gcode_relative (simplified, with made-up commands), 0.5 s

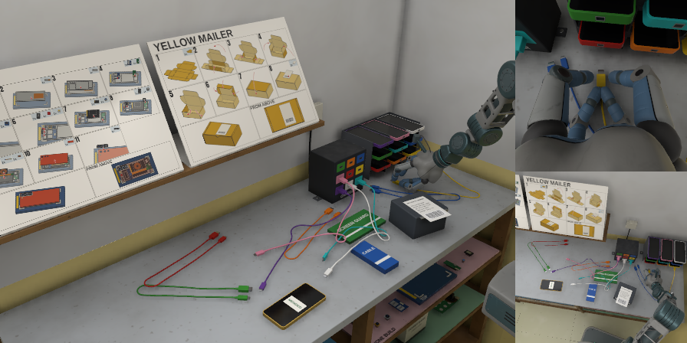R 717 -106 21, 66 21 -72, -27 -83 -49, 20, tips 0 -30 157, 30 0 157, 0 9 156, -9 0 156. Base. Camera -368 1014 854, 78 -41 -47, -47 -88 -1

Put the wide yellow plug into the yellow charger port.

G91 G1 X0.1 Y0.0 Z6.5 A0.0 B0.0 C0.0 S4.6
